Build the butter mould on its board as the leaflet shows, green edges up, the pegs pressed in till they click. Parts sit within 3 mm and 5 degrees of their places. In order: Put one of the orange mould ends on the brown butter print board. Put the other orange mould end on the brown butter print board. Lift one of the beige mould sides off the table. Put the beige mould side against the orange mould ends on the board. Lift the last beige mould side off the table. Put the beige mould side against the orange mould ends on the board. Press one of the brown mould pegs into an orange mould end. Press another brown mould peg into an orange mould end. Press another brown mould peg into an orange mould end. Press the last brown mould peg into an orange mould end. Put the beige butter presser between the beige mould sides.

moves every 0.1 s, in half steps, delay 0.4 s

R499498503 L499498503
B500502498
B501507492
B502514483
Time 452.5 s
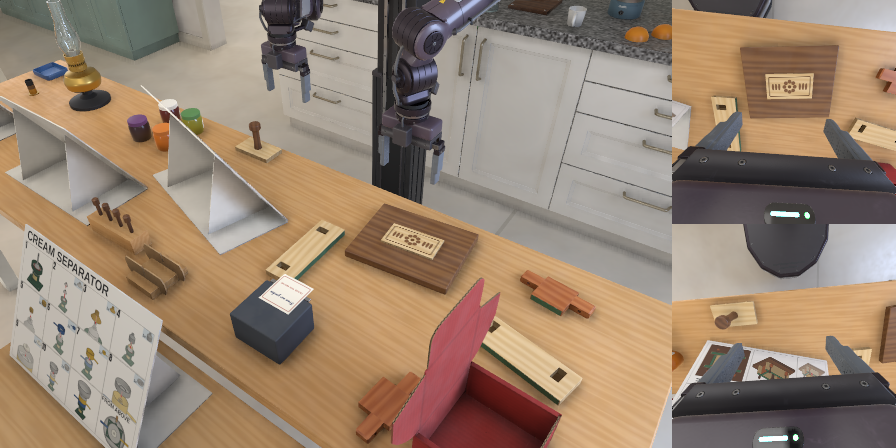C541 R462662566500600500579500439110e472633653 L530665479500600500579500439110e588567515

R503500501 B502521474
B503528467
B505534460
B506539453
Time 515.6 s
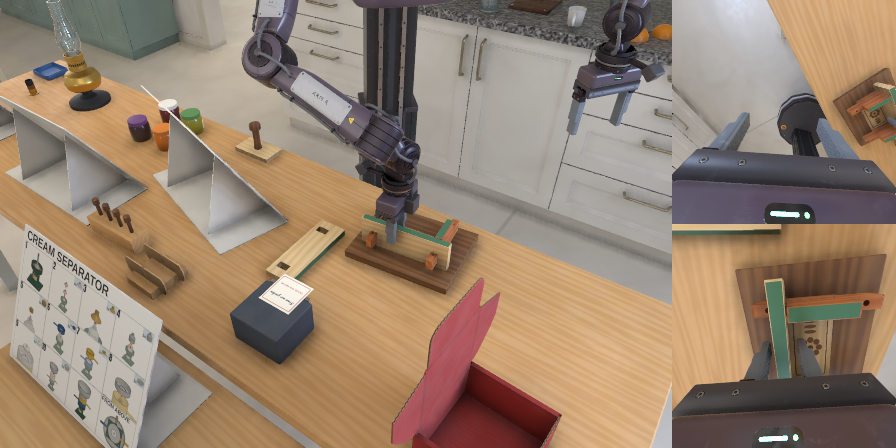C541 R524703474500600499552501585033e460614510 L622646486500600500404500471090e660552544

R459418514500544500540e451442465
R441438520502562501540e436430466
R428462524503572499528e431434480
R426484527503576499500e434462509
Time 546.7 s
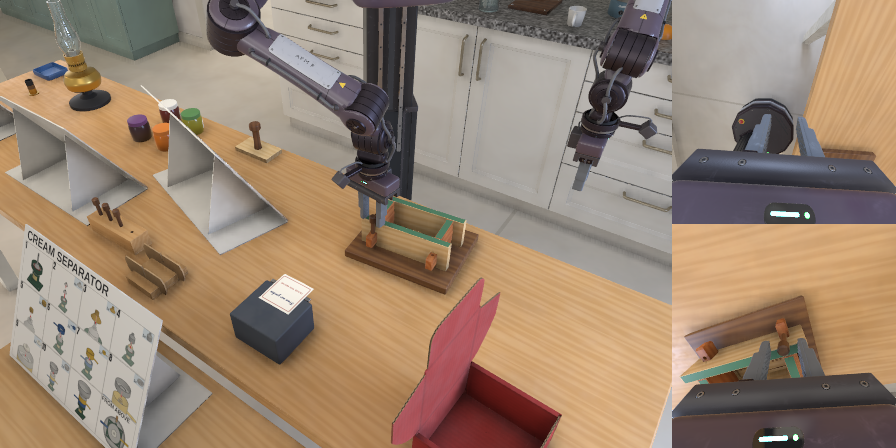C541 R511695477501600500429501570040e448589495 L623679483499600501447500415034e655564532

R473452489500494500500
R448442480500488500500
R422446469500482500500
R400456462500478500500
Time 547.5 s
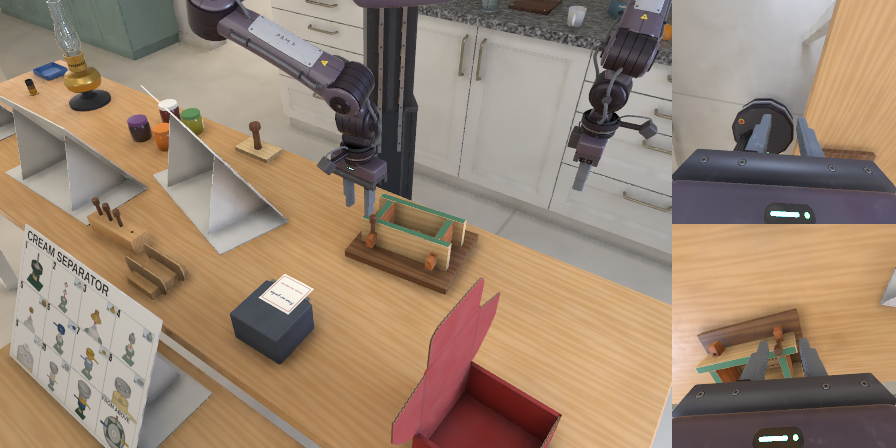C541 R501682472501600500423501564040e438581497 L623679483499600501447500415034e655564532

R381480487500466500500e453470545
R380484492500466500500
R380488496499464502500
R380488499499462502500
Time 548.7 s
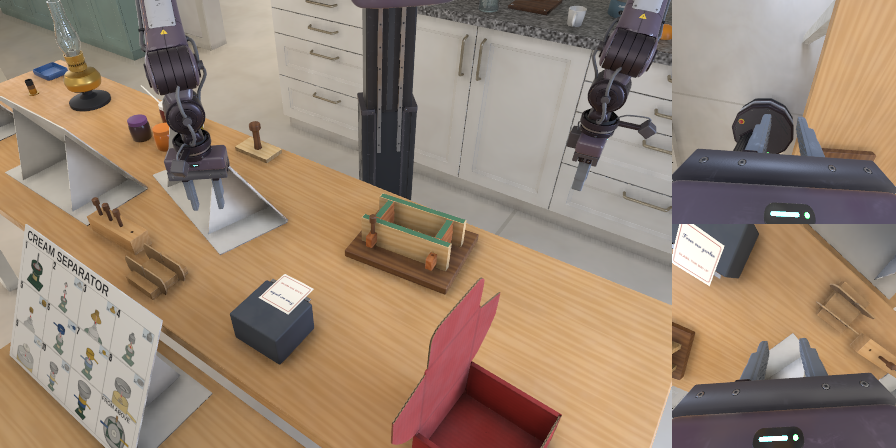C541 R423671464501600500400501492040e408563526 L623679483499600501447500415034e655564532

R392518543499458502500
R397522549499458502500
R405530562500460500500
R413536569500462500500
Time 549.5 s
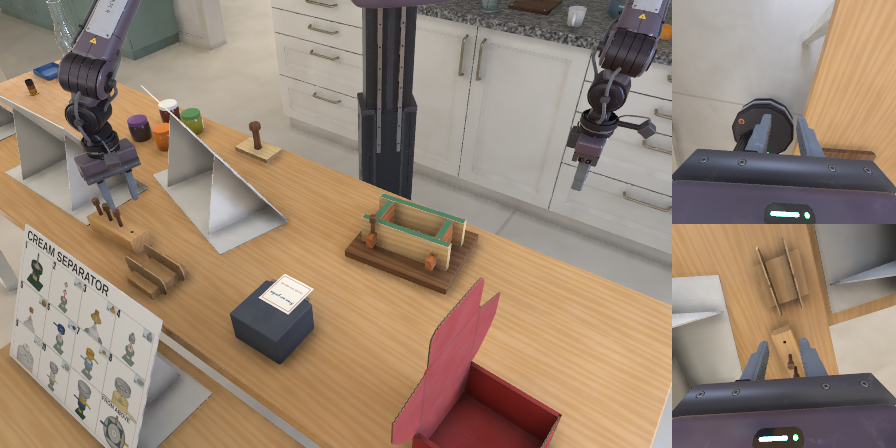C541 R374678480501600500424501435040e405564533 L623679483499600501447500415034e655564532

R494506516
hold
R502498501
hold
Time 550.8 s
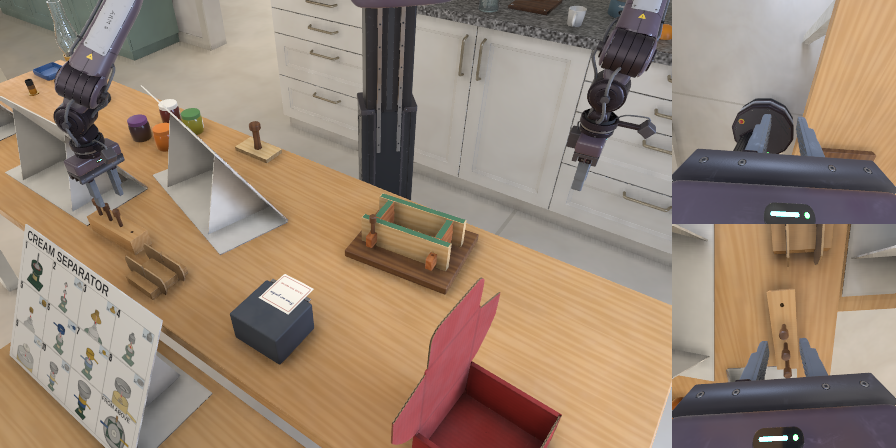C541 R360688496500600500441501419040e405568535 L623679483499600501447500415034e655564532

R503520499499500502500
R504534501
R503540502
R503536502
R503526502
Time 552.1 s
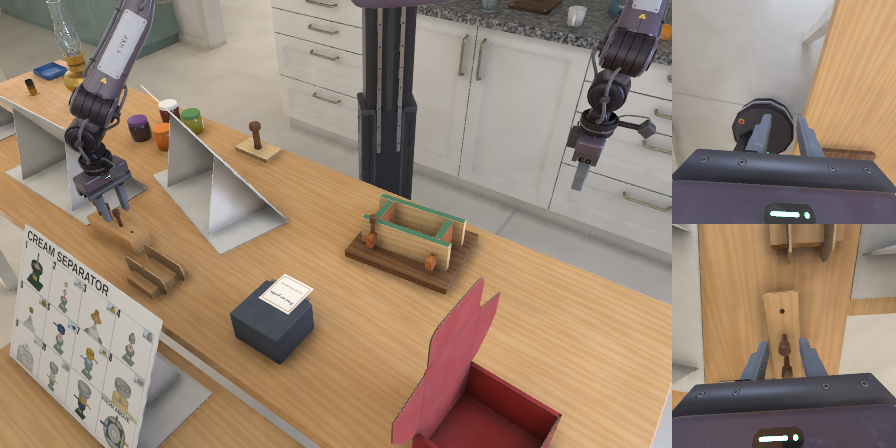C541 R361699496500600500441500419040e409577530 L623679483499600501447500415034e655564532

hold
hold
hold
hold
hold
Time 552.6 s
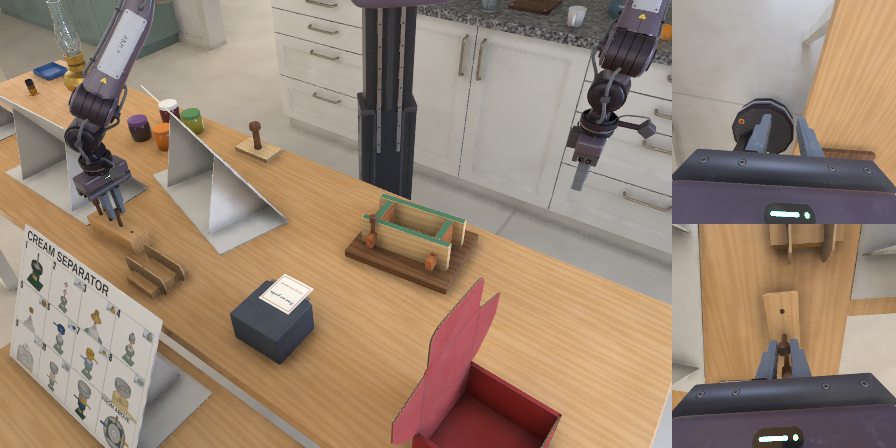C541 R361699496500600500441500419014e409576530 L623679483499600501447500415034e655564532

R502482501
R502464501
R502446504
R506438502
R519440486500494500500
R538448465500490500500
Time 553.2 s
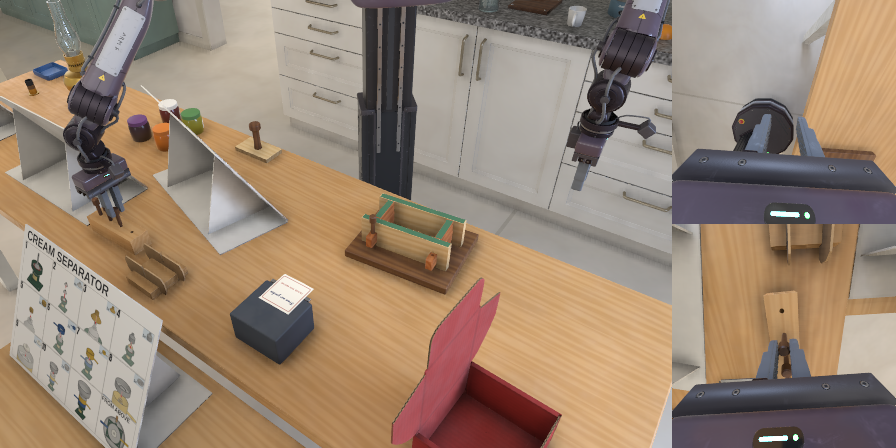C541 R361696495500600500441500419014e408575530 L623679483499600501447500415034e655564532

R558452443500486500500
R575452428500480500500
R586454425500476500500
R595458431501476498500
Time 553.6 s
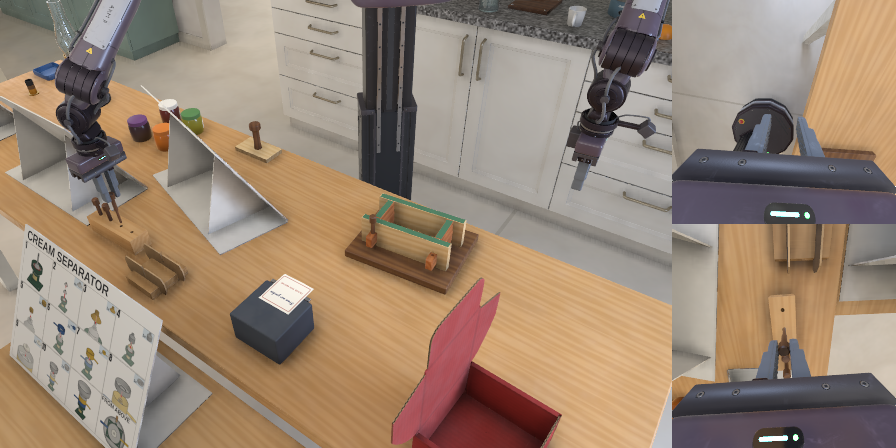C541 R363684493500600500444499417014e404566536 L623679483499600501447500415034e655564532

R601464440500476500500
R608470447500474500500
R611474454500474500500
R613474453500474500500
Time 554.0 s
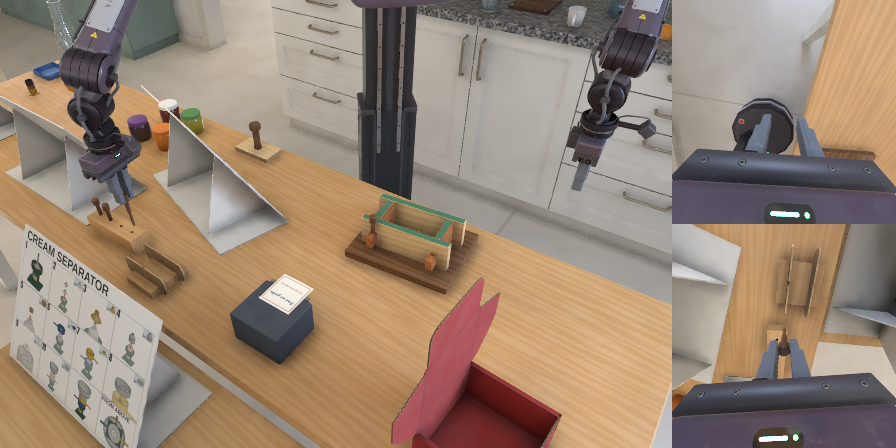C541 R380674477500600500457499410014e404562536 L623679483499600501447500415034e655564532

R614478459500474500500
R618480461500474500500
R619484467500474500500
R619486469501474498500e536490435
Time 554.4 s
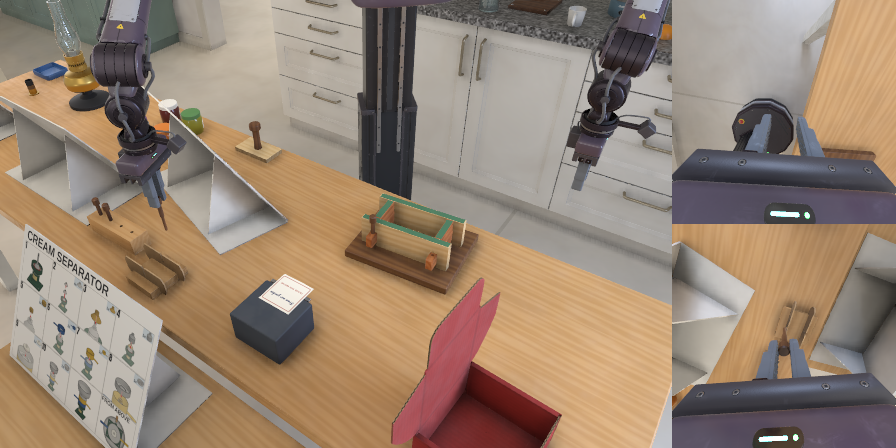C541 R404668465500600500476500403014e406561531 L623679483499600501447500415034e655564532

R619488474501474498500e542488434
R620488475500472500500e548494436
R622492481500472500500e553498439
R622494483498474499500
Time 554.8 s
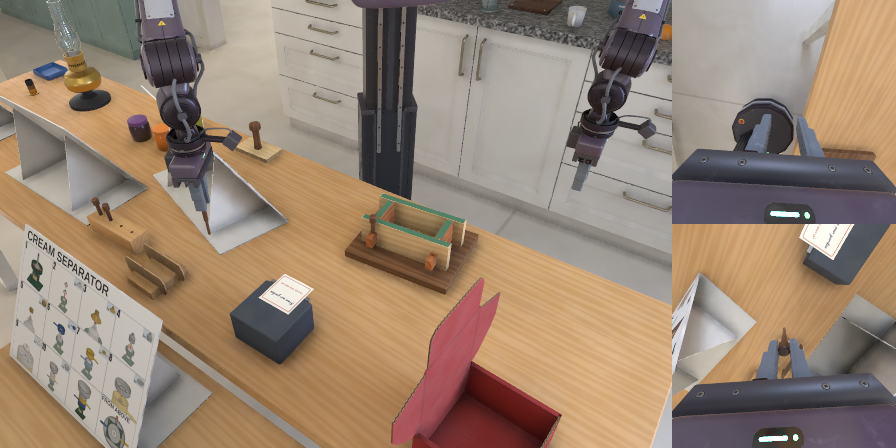C541 R429664456499600500496500400014e410560521 L623679483499600501447500415034e655564532

R623496486498474499500
R622498488500472500500
R621500492500474500500
R620502497500474500500
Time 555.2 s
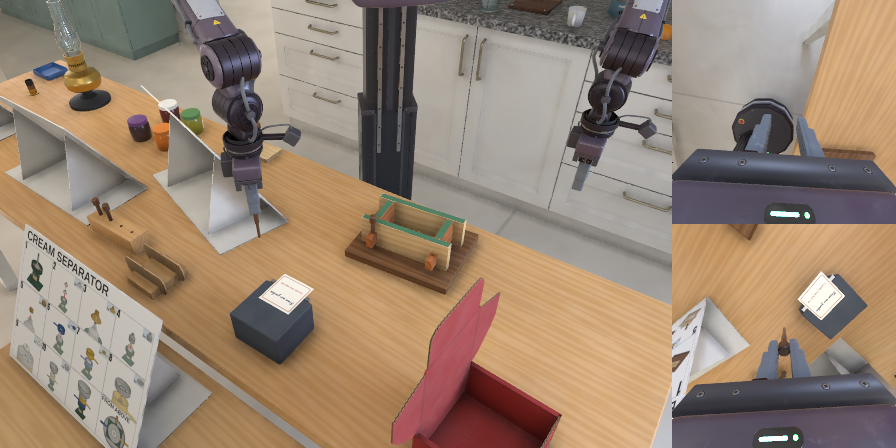C541 R456662450499600500517500401014e420558508 L623679483499600501447500415034e655564532

R621506499498474499500
R622510505498474499500
R620512511500474500500
R619516517500476500500
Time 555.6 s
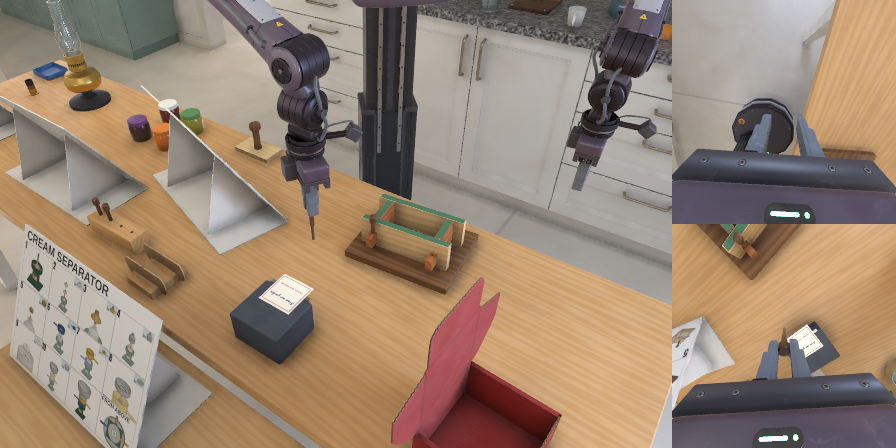C541 R483663448499600500536500407014e434559495 L623679483499600501447500415034e655564532

R616522525500478500500
R612524530498478499500
R604528536498478499500
R591528537500482500500
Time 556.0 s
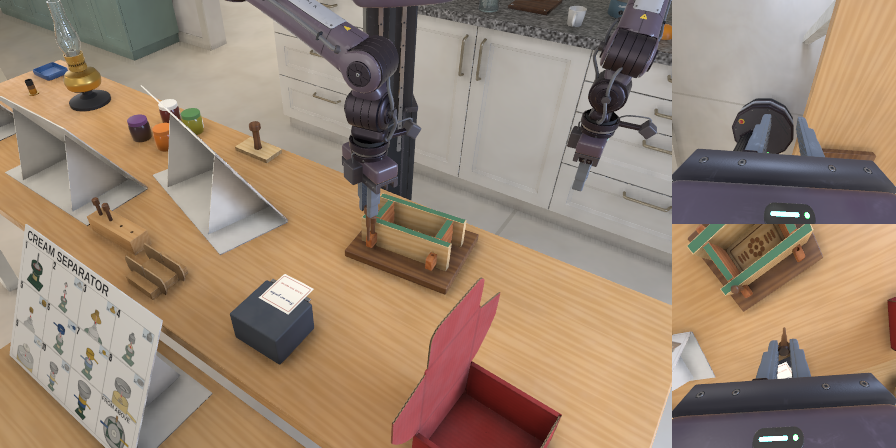C541 R511665449499600500554500416014e453562486 L623679483499600501447500415034e655564532

R564520531501488498500
R538510518499492497500
R513506509
hold
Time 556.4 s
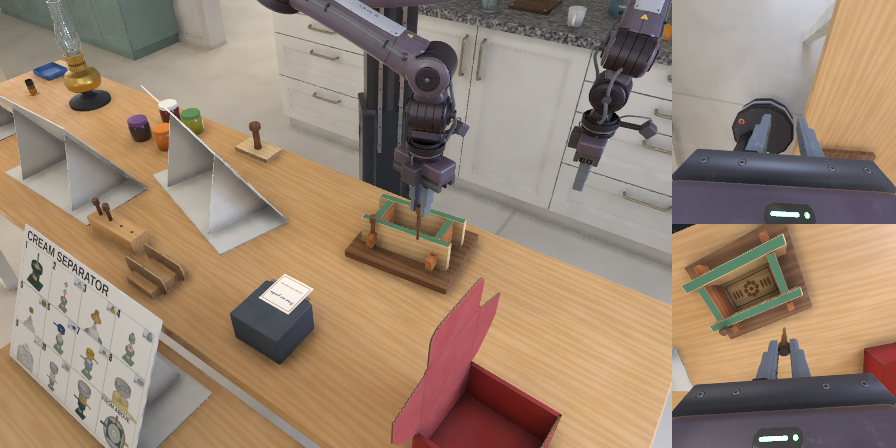C541 R535671455499600500567500426014e474567483 L623679483499600501447500415034e655564532

R496498502500500500500
hold
hold
hold
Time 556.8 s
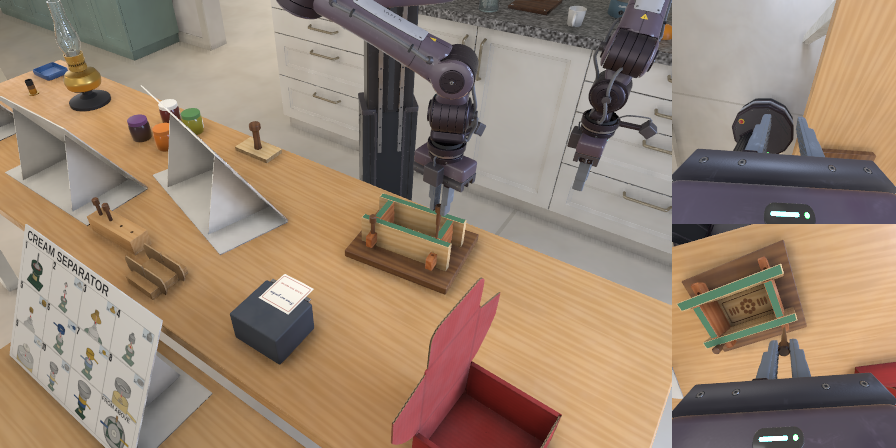C541 R543674458500600500571500430014e482570484 L623679483499600501447500415034e655564532

hold
hold
R494498501
R491500499
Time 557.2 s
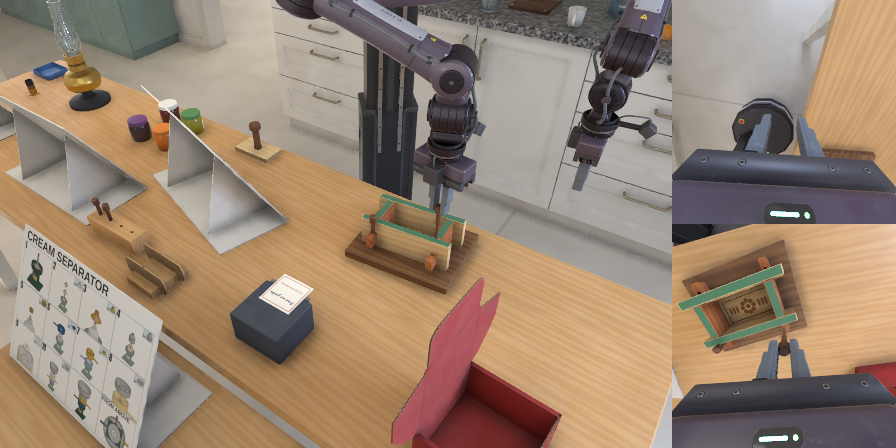C541 R543674458500600500571500430014e483570484 L623679483499600501447500415034e655564532

hold
hold
R498498503
hold
R496500502
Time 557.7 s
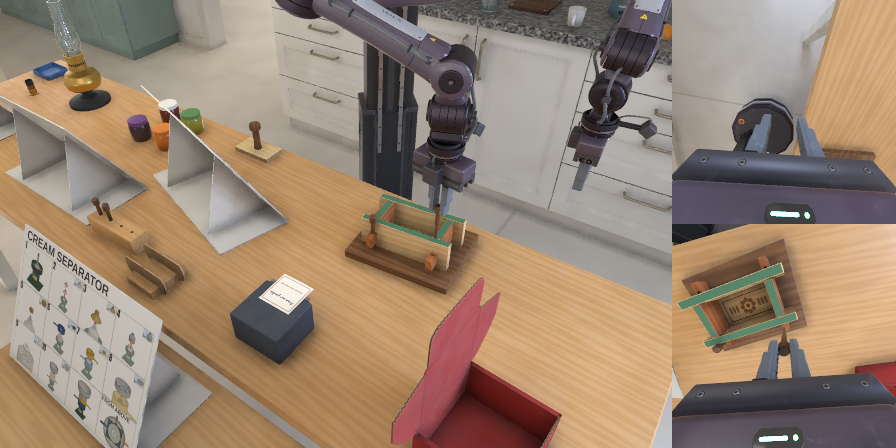C541 R543674458500600500571500430014e482569484 L623679483499600501447500415034e655564532

R496510499503500499500
R494524498504500498500
R496534499504500498500
R498540503
R501534503
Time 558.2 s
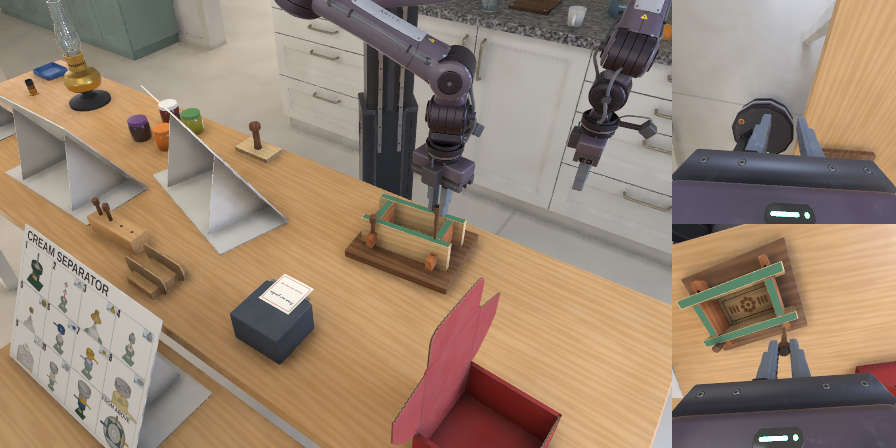C541 R542674458500600500571500430014e482570484 L623679483499600501447500415034e655564532

R498526503
R496518502
R498512503
R498506503
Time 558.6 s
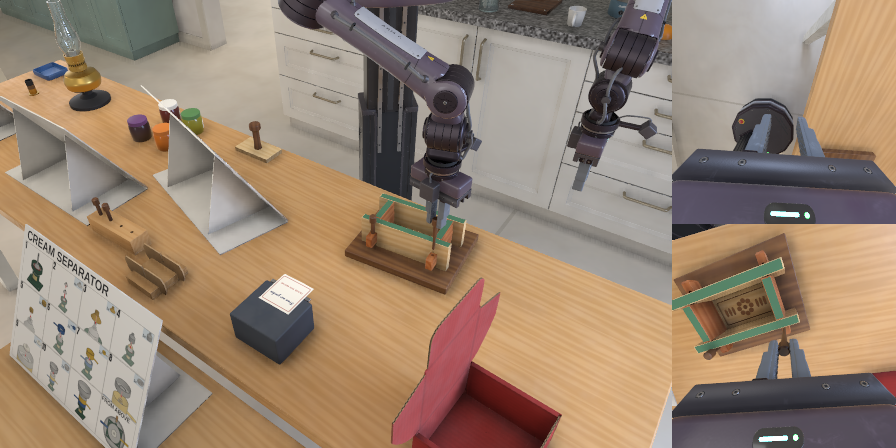C541 R542683457501600503571502430014e484574485 L623679483499600501447500415034e655564532

hold
hold
hold
R496508502
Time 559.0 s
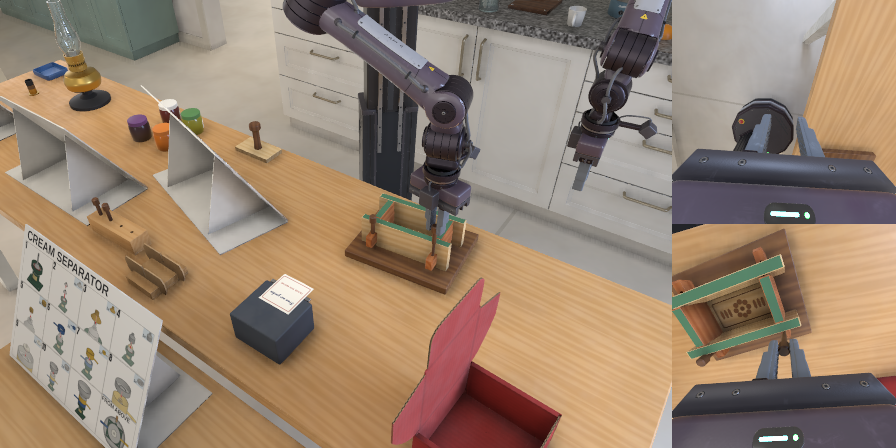C541 R542686457501600502571501430014e486577486 L623679483499600501447500415034e655564532

R498518503497500501500
R499522504496500502500
R499522504496500502500
R497524505
R497526505
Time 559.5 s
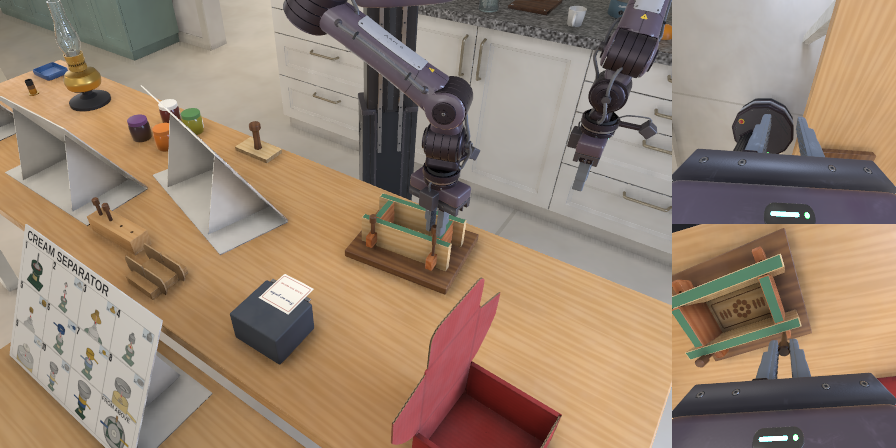C541 R542687457501600502571501430014e486577486 L623679483499600501447500415034e655564532

R497528505
R497526505
R497518505
hold
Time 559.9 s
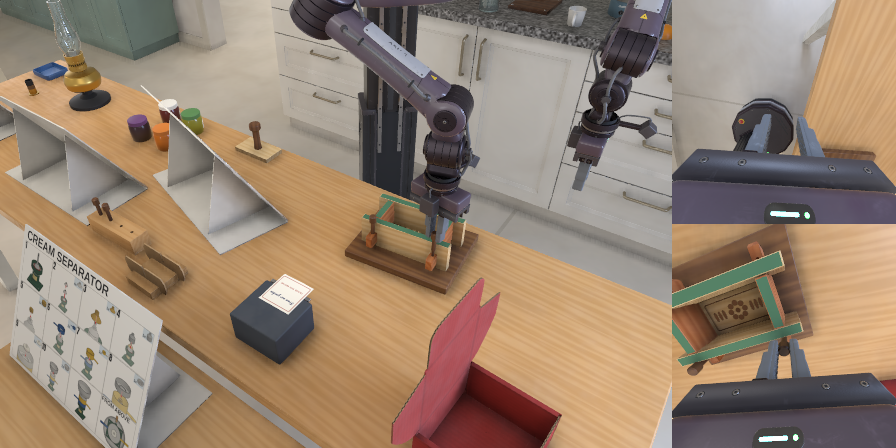C541 R542692458499600500571501430014e489580487 L623679483499600501447500415034e655563532

hold
R497504505
R498500503500500500526
hold
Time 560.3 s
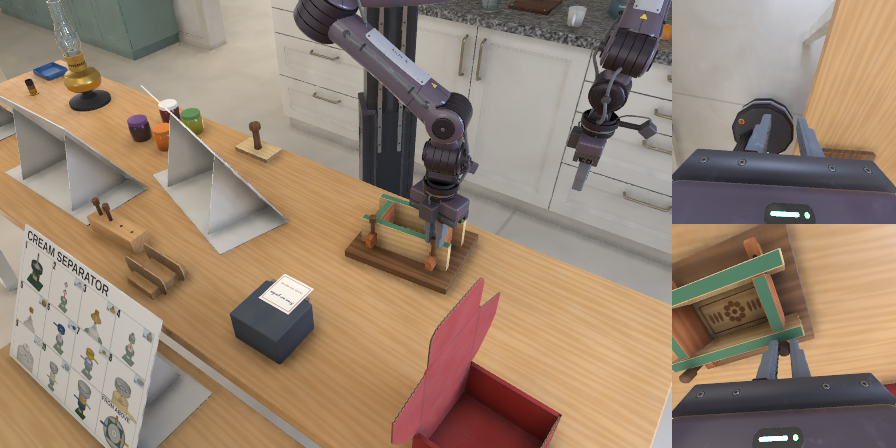C541 R542695458499600500571500429014e490582488 L623679483499600501447500415034e655564532

hold
hold
hold
hold
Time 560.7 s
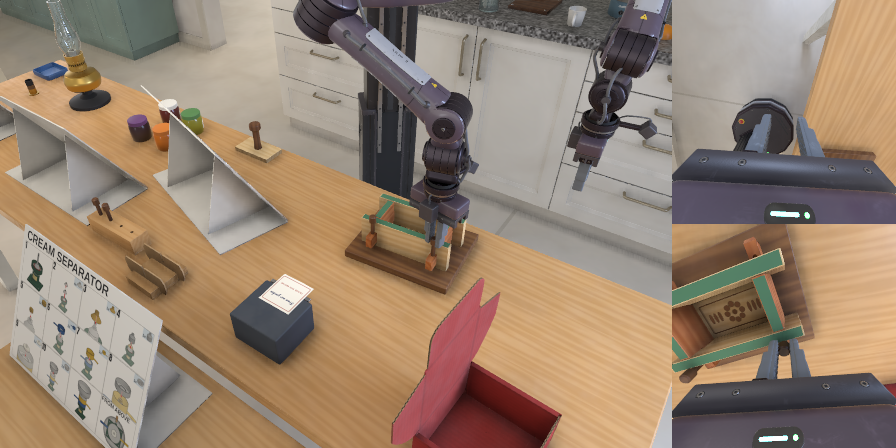C541 R542695458499600500571501429014e490582488 L623679483499600501447500415034e655564532

R496494502
R496482502
R494466501
R473450494500506500500
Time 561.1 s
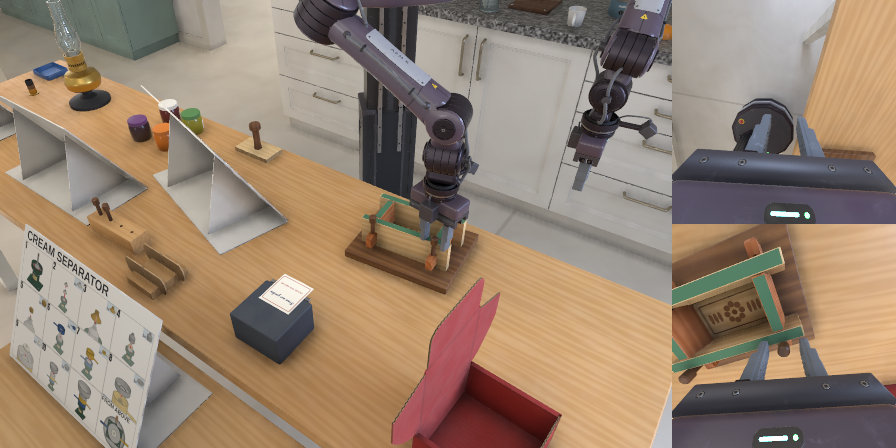C541 R542695458499600500571501429040e490582488 L623679483499600501447500415034e655564532

R445442485500514500500
R416448475500522500500
R395458470500526500500
R385464473500528500500
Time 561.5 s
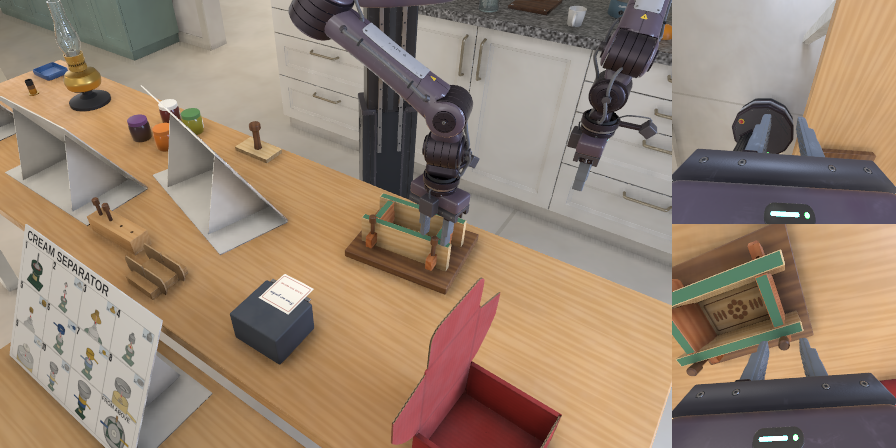C541 R542690457499600500571500429040e488580487 L623679483499600501447500415034e655563532

R385468481500532500500
R382474488500534500500
R382478493500534500500
R380480499500534500500
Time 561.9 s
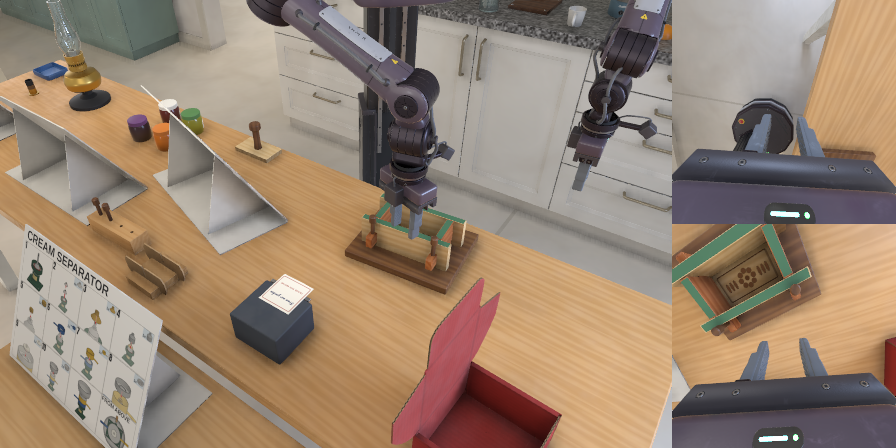C541 R522680451499600500557500418040e471572484 L623679483499600501447500415034e655564532

R380482503500534500500
R377486507500536500500
R377490511500536500500
R379490515500536500500
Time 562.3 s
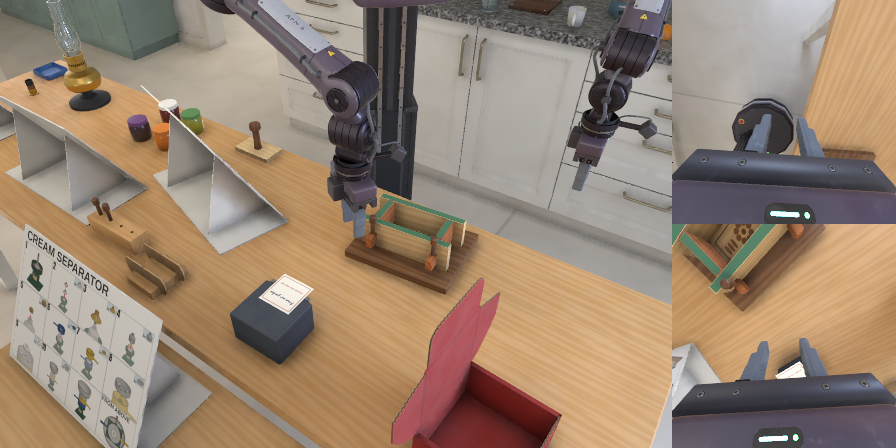C541 R497674449499600500535500406040e450567488 L623679483499600501447500415034e655564532

R381492519500538500500
R380494521500538500500
R381496523500536500500
R384498526500536500500
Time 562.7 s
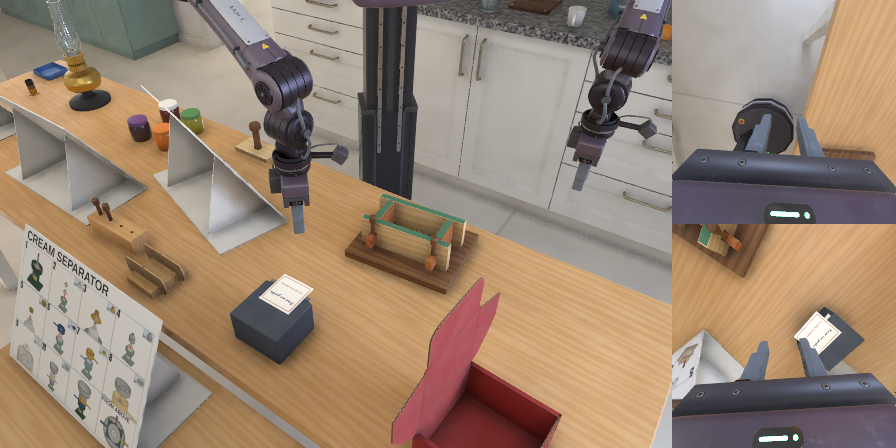C541 R470672450499600500508500400040e431564498 L623679483499600501447500415034e655564532

R383500527500538500500
R383502530500538500500
R384504536500538500500
R386504537500538500500
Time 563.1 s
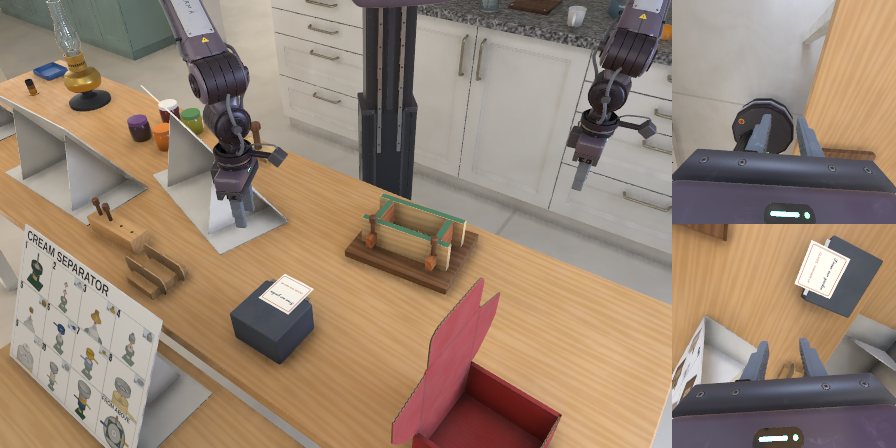C541 R443671454500600500479500402040e417563511 L623679483499600501447500415034e655564532

R388504538500536500500
R389508543499536502500
R389512546499538502500
R392514550500538500500
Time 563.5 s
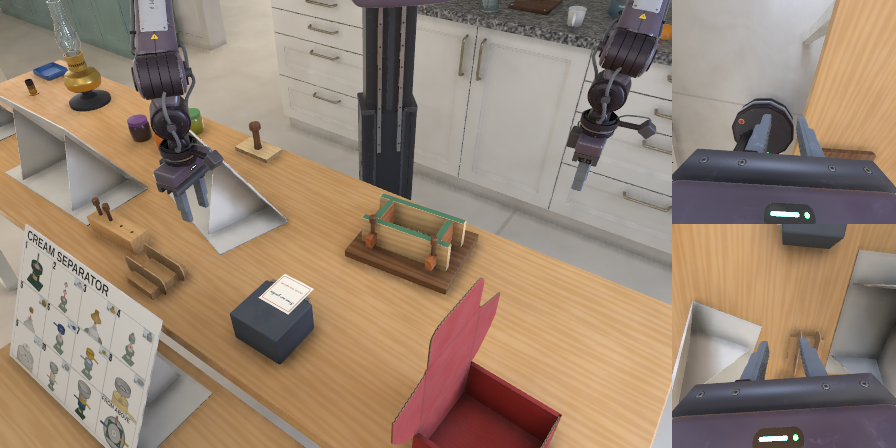C541 R417671461500600500451500413040e409563523 L623679483499600501447500415034e655564532

R394516554500536500500
R399520557500536500500
R403522565500536500500
R410526570499534502500
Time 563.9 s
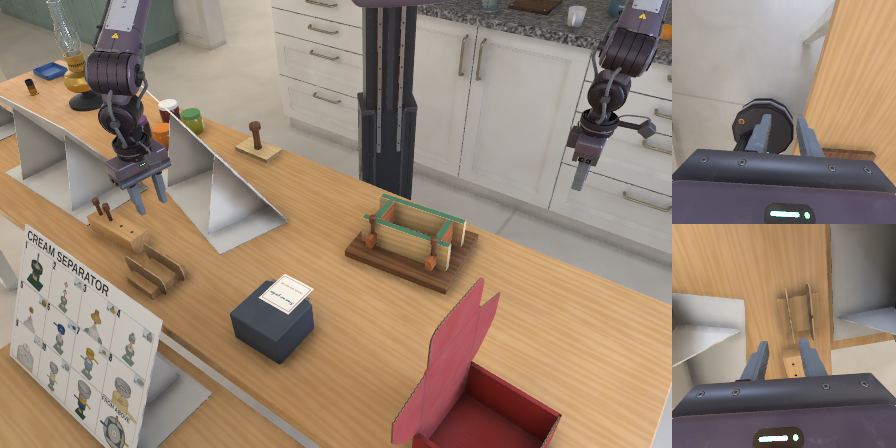C541 R393674470500600500429500430040e406563532 L623679483499600501447500415034e655564532

R414532575499534502500
R426532573499530502500
R438530567499526502500
R459522550500518500500
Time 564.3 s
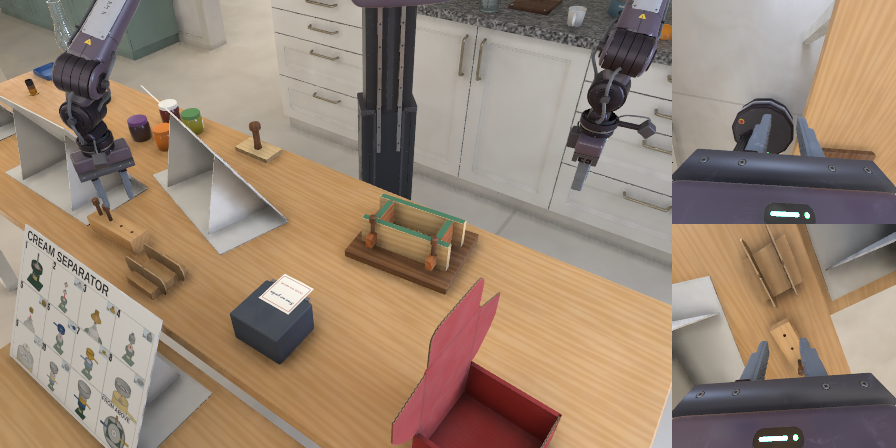C541 R370679484501600500412501452040e405565535 L623679483499600501447500415034e655564532

R476512532500510500500e504512493
R490504515
hold
hold
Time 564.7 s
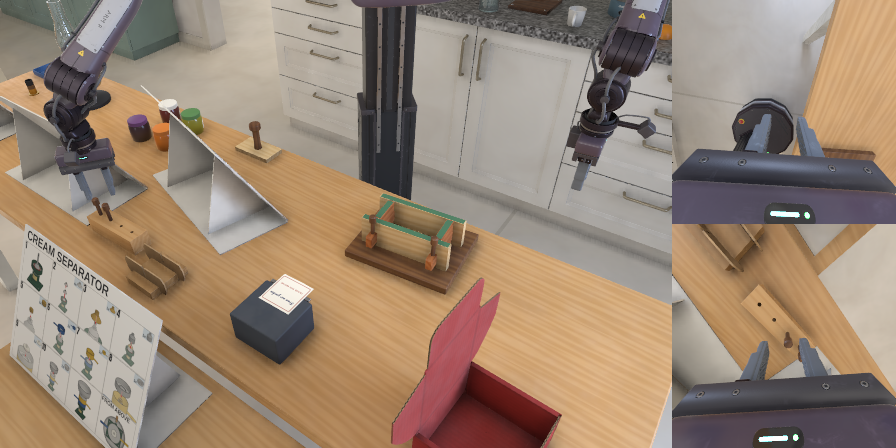C541 R354686499500600500404500473040e405570536 L623679483499600501447500415034e655564532

hold
hold
hold
R505498503
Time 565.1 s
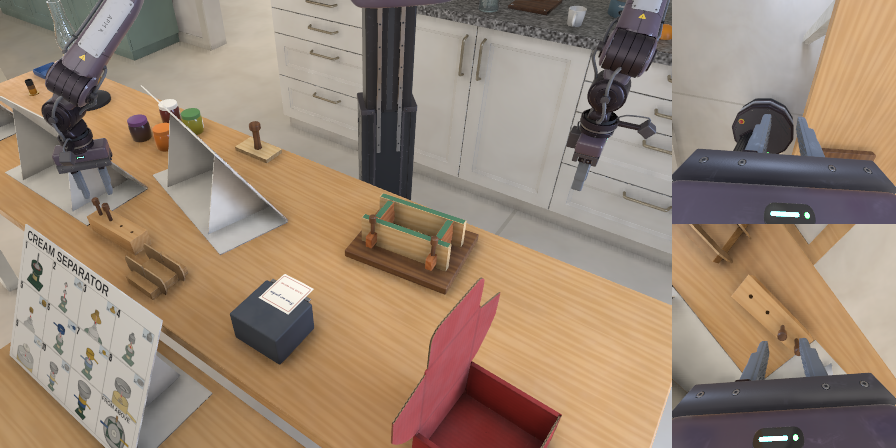C541 R352688501500600500403500475040e406572535 L623679483499600501447500415034e655564532

R508498503
hold
R502496504
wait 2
R502508501
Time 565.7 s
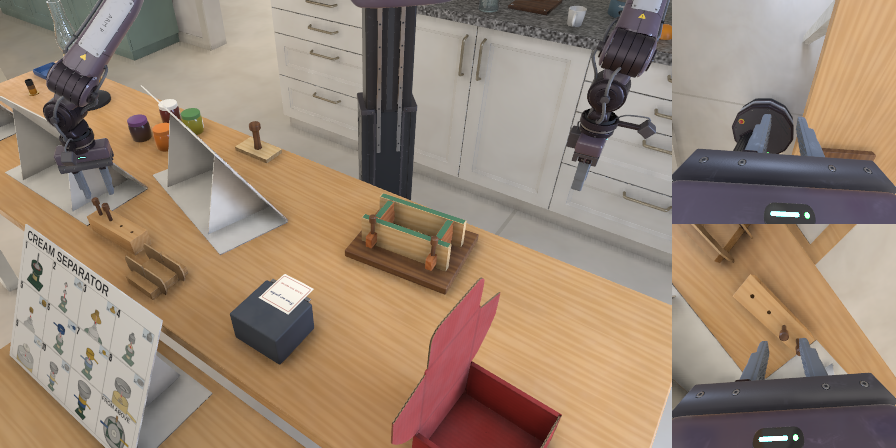C541 R353688501500600500403500475040e405571536 L623679483499600501447500415034e655564532

R502520501500502500500
R503534502
R503540502
R502536501
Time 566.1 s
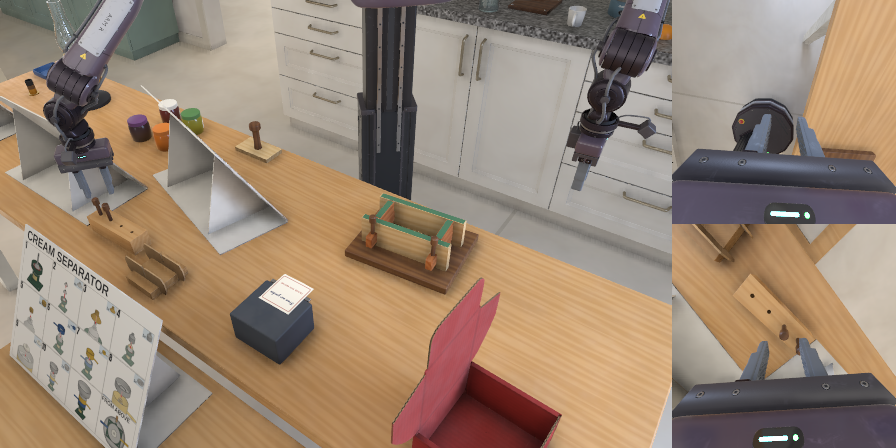C541 R352688501500600500403500475040e405571536 L623679483499600501447500415034e655564532

R501526503
R502514504
hold
hold
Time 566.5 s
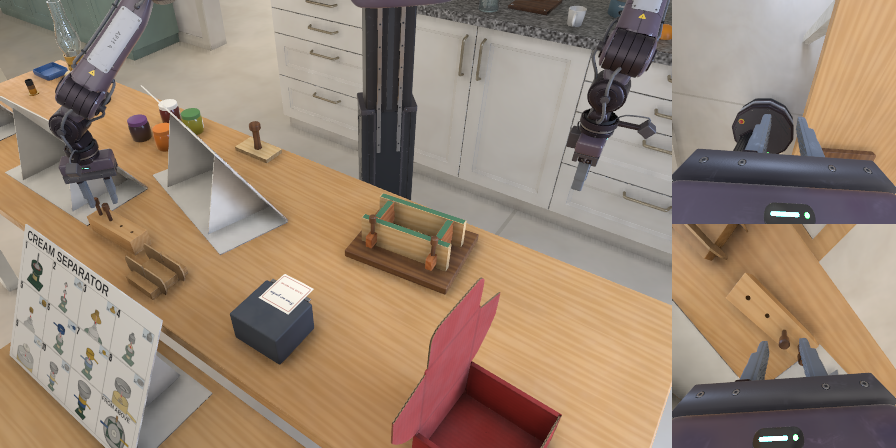C541 R353696501500600500403500476040e408578533 L623679483499600501447500415034e655564532

R503496502499500502460
hold
R501496503500500500500
hold
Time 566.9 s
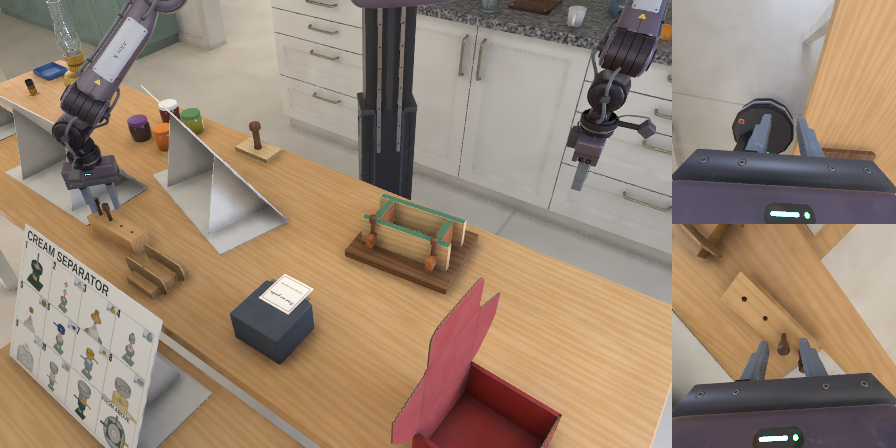C541 R352699502500600500403500476040e410583531 L623679483499600501447500415034e655564532

hold
R503498502
hold
hold
